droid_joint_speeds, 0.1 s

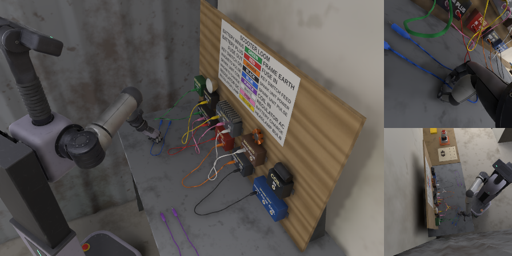R joints 100 -7 28 77 92 62 -19, 532 -50 -3, 16 5 -99, 26 -97 0, 4, tips 15 24 90, 16 44 91, 6 36 63, -8 34 55. Torso joints 799. Base. Camera -340 -833 1062, 64 41 -65, 54 -84 0

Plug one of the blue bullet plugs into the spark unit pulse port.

[0.00, 0.00, 0.00, 0.00, 0.00, 0.00, 0.00, 1.00, 0.005, 0.034, -0.007, 0.007, -0.021, -0.017, 0.000, 0.000, -0.021, 0.000, 0.001, -0.016, 0.000, 0.000, 0.000, 0.00]
